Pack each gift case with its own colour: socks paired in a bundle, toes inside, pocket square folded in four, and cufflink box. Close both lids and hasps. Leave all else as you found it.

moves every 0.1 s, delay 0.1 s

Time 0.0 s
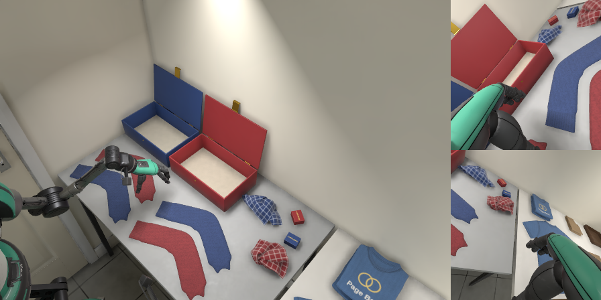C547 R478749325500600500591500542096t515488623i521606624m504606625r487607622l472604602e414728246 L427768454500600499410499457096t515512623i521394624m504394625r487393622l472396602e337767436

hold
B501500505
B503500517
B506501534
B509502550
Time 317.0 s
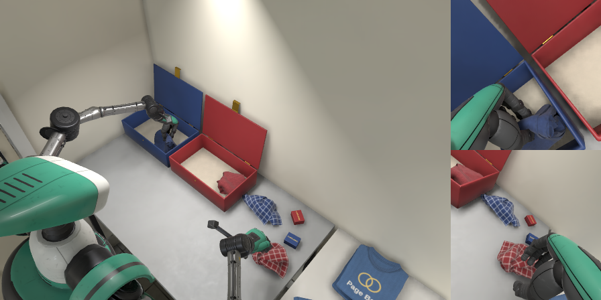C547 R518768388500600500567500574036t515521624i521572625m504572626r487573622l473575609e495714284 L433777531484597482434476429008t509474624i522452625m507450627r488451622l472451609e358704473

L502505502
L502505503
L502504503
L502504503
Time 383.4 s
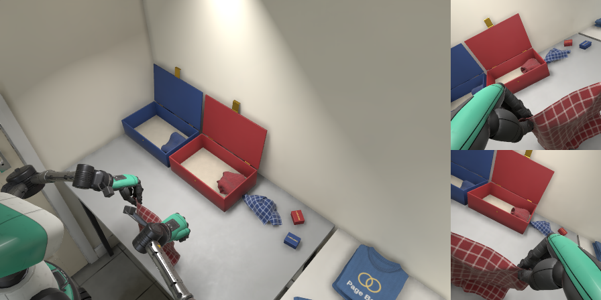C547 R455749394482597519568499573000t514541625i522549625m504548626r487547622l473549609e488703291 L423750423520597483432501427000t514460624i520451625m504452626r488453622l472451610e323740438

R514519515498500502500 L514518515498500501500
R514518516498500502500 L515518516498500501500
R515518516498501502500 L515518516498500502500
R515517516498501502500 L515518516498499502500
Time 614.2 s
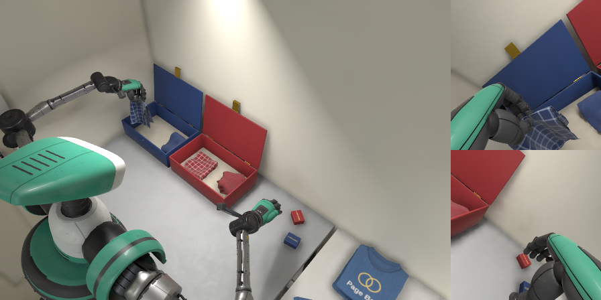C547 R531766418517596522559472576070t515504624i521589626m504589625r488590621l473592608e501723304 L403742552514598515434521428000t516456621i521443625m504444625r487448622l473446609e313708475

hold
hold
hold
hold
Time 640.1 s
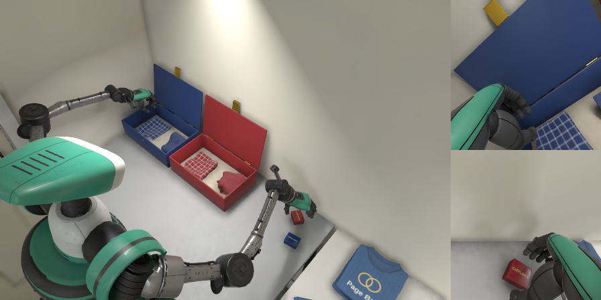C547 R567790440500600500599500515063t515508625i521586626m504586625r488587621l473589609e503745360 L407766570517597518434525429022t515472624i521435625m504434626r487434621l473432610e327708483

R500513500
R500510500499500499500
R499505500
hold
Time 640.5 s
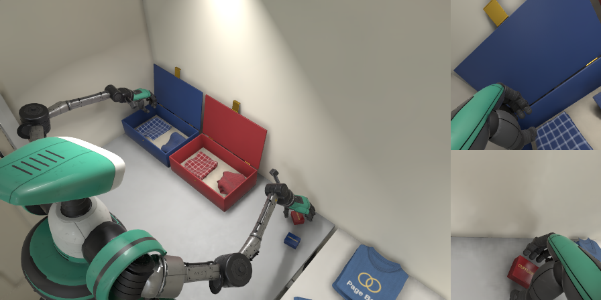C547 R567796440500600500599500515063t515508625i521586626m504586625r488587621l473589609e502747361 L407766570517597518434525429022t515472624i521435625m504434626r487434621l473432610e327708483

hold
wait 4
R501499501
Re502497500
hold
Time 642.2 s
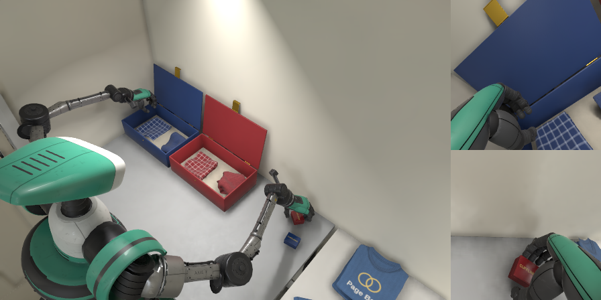C547 R567796440501600499599499515051t515513625i521581626m504579625r488580621l473582609e502746361 L407766570517597518434525429022t515472624i521435625m504434626r487434621l473432610e327708483

Rt500504500i500495500m500495500r500495500l500496500
Rt500504500i500494500m500495500r500495500l500496500
Rt500504500i500494500m500495500r500495500l500496500
Rt500505500i500494500m500494500r500495500l500496500
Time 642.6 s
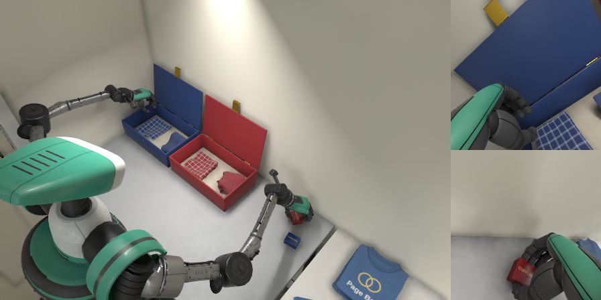C547 R567796440501600499599499515041t515518625i521574626m504573626r488573621l473577609e502746361 L407766570517597518434525429022t515472624i521435625m504434626r487434621l473432610e327708483

Rt500500499i500494500m500500499r500495500l500496500
Rt500506499i500497499m500499499r500495500l500493500
Rt500513498i500496499m500498499r500499500
Rt501519497i500494498m500496499r500499500
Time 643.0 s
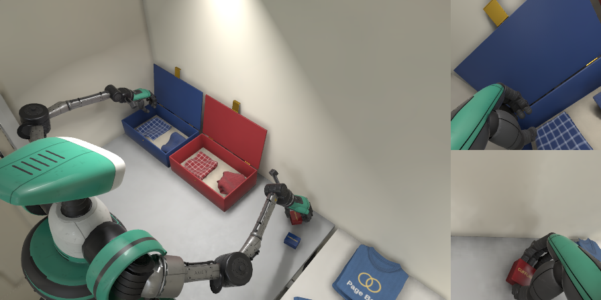C547 R567796440501600499599499515038t515517624i521570626m504571625r488569622l472571609e502746361 L407766570517597518434525429022t515472624i521435625m504434626r487434621l473432610e327708483

Rt500517497r500498499
Ri500491498m500495499l500499500
hold
hold
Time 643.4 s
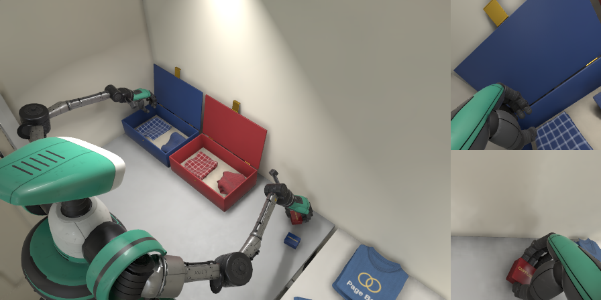C547 R567796440501600499599499515036t516519624i521571626m504570625r488569622l472567609e502746361 L407766570517597518434525429022t515472624i521435625m504434626r487434621l473432610e327708483

R499495499r500498500
R498489499
R498484499501500501500
R498483500501499501500
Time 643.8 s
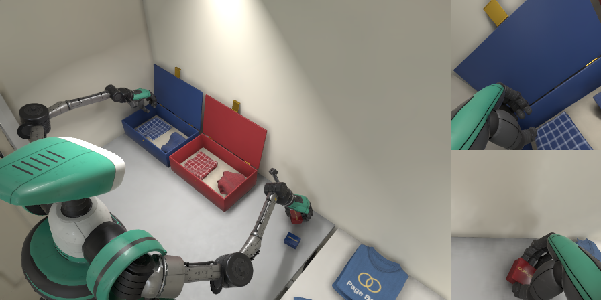C547 R567793440501600500599499515036t516519624i521570625m504570625r487570622l472567609e502746360 L407766570517597518434525429022t515472624i521435625m504434626r487434621l473432610e327708483

R497482499
R495481500500498500500
R494480499500498500500
R493481500500497500500
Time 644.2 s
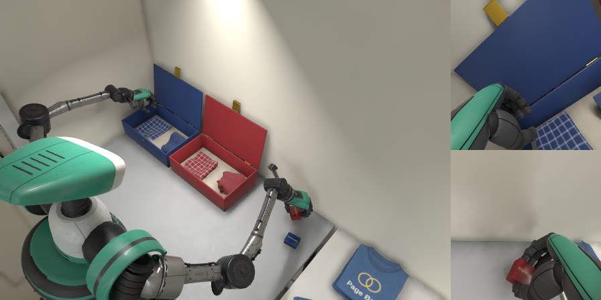C547 R565786440500600500599500517036t516519624i521570625m504570625r487570622l472567609e503744359 L407766570517597518434525429022t515472624i521435625m504434626r487434621l473432610e327708483

R490482501500496500500
R486483502500495500500
R482482503500495499500
R479481505501494499500t499516497i500492498r500497499
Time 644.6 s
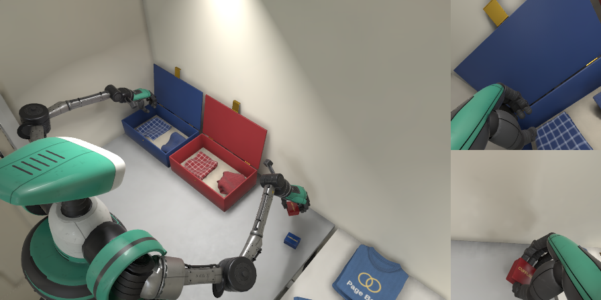C547 R561779440501600501598499522036t516519624i521570625m504570625r487570622l472567609e504743356 L407766570517597518434525429022t515472624i521435625m504434626r487434621l473432610e327708483

R475481507501492499500
R472482509501491498500e502497494
R468483510501490498500
R467484511501490498500
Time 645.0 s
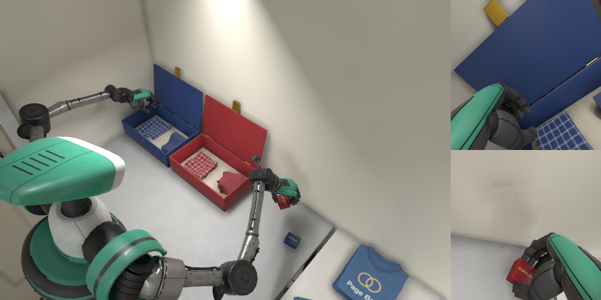C547 R551772444503600502594496532036t515519625i521570625m504570625r487569622l472567609e505743354 L407766570517597518434525429022t515472624i521435625m504434626r487434621l473432610e327708483

R466487512500490498500
R466489514500491499500
R467492515500491499500
R468495515500492500500
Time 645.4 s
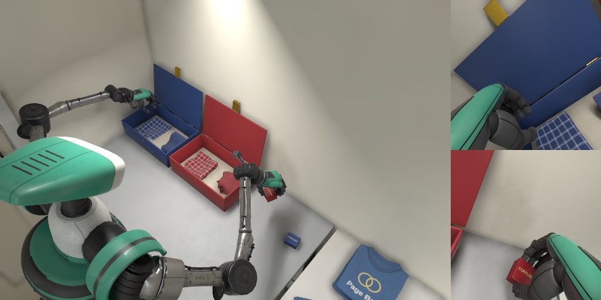C547 R537766449506600504589493545036t515519625i521570625m504570625r487569622l472567609e505743354 L407766570517597518434525429022t515472624i521435625m504434626r487434621l473432610e327708483

R469497516500492500500
R469498517500493500500
R469499517499493500500e497500514
R468499518499493501500
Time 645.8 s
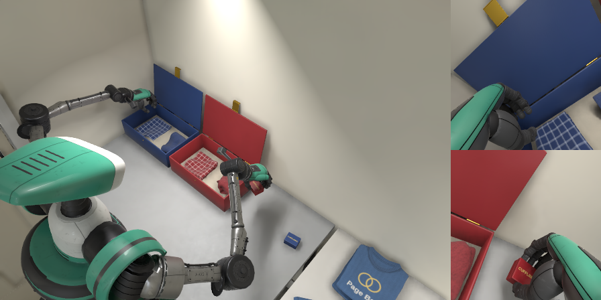C547 R525765456506600504584493554036t515519625i521570625m504570625r487569622l472567609e503745358 L407766570517597518434525429022t515472624i521435625m504434626r487434621l473432610e327708483

R468498519500493501500
R468498520500493501500
R469499520500494501500
R470499519499494501500
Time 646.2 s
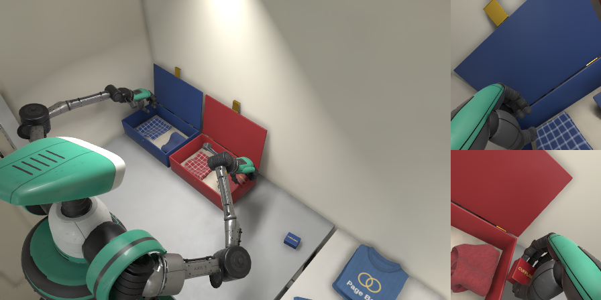C547 R512765464504600504578494562036t515519625i521570625m504570625r487569622l472567609e501745365 L407766570517597518434525429022t515472624i521435625m504434626r487434621l473432610e327708483

R471499519499495501500
R472499518500495501500
R474499518500496501500
R476499517500496501500e492496517 L500500499
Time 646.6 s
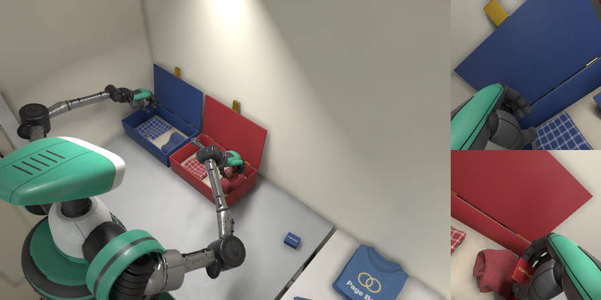C547 R500765471503600503574496567036t515519625i521570625m504570625r487569622l472567609e497745373 L407766570517597518434525429022t515472624i521435625m504434626r487434621l473432610e327708483

R477501516500497500500
R479503514500497500500
R481507514500498501500
R483510513500498501500
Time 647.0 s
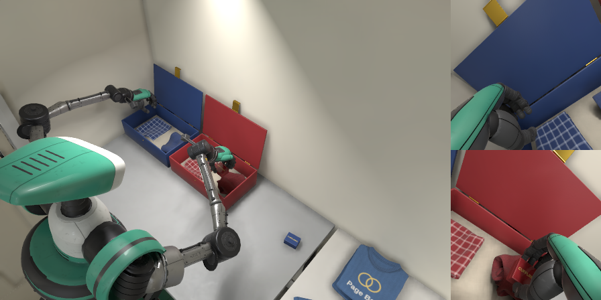C547 R491766478502600502571497571036t515519625i521570625m504570625r487569622l472567609e494745380 L407767570517597518434525429022t515472624i521435625m504434626r487434621l473432610e326708483

R484515512499498501500
R485517511
R487517510500499501500t498515497m500495498r501497499
R488516509500499501500
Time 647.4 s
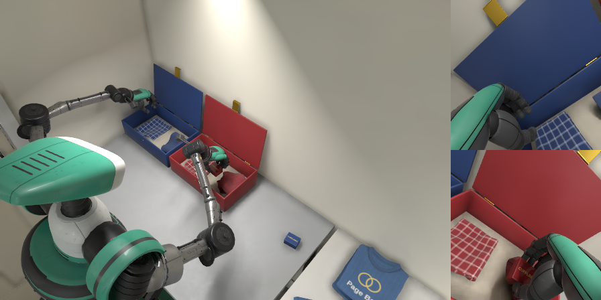C547 R485772483501600501569498572036t515519625i521570625m504570625r487569622l472567609e489746384 L407767570517597518434525429022t515472624i521435625m504434626r487434621l473432610e326708483

R489516508
R491514508499499500500
R492512507
R494510505
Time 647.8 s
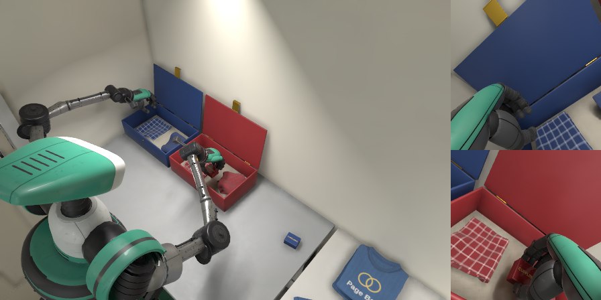C547 R481778486500600500568500573036t514519624i521570625m504570625r488569622l472567609e486748387 L407766570517597518434525429022t515472624i521435625m504434626r487434621l473432610e326708483

R496506503
hold
hold
hold
R499503499t500516497i499493499
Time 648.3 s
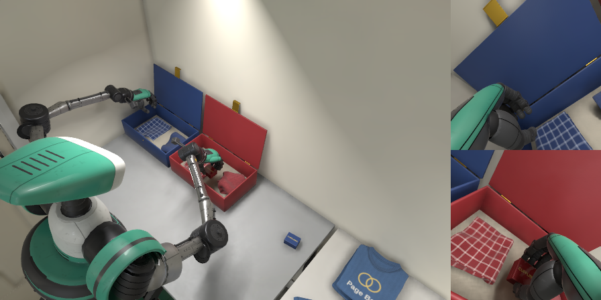C547 R480780488500600500568500573036t514519624i521570625m504570625r488569622l472567609e484748388 L407766570517597518434525429022t515472624i521435625m504434626r487434621l473432610e326708483

R498507498
R497510498
R497512498500499500500
R498514499e501502498
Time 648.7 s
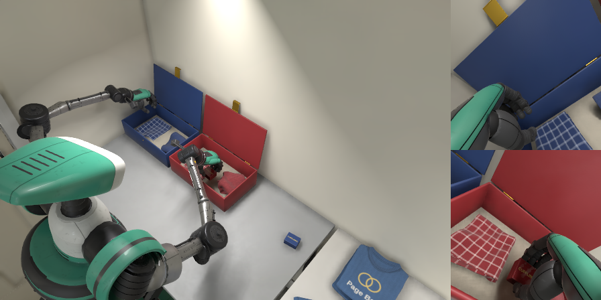C547 R479783487500600500568500573036t515519624i520570626m504570625r488569622l472567609e484749387 L407766570517597518434525429022t515472624i521435625m504434626r487434621l473432610e326708483

R499515499
R500514500
R499513500
R499511500
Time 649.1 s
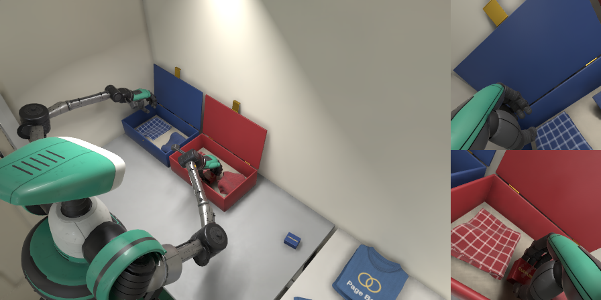C547 R478789487500600500568500574036t515519624i520570626m504570625r488569622l472567609e484751386 L407766570517597518434525429022t515472624i521435625m504434626r487434621l473432610e326708483

R500509500
R500505500
hold
hold
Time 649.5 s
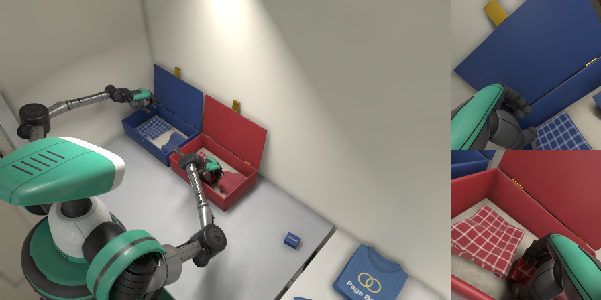C547 R478793487500600500568500574036t515519624i520570626m504570625r488569622l472567609e483752386 L407766570517597518434525429022t515472624i521435625m504434626r487434621l473432610e326708483

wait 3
R500501500
R500502500
R500503499
R500502499
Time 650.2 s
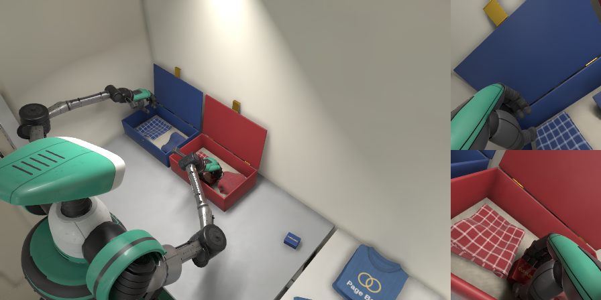C547 R478793487500600500568500574036t515519624i520570626m504570625r488569622l472567609e483752386 L407766570517597518434525429022t515472624i521435625m504434626r487434621l473432610e326708483

R501502500
R500502500
R500503500
R500503500
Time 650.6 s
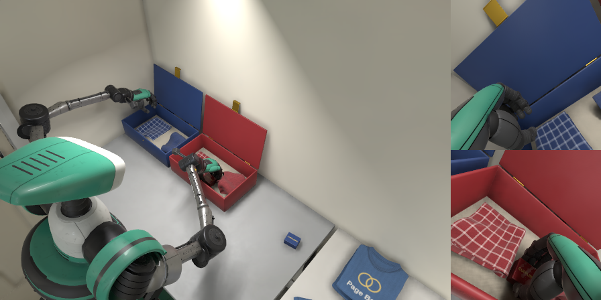C547 R478794487500600500568500574036t515519624i520570626m504570625r488569622l472567609e483753386 L407766570517597518434525429022t515472624i521435625m504434626r487434621l473432610e326708483

R500502500499501500500
R500499500500500500500
R500499500500500500500
Rt501516497
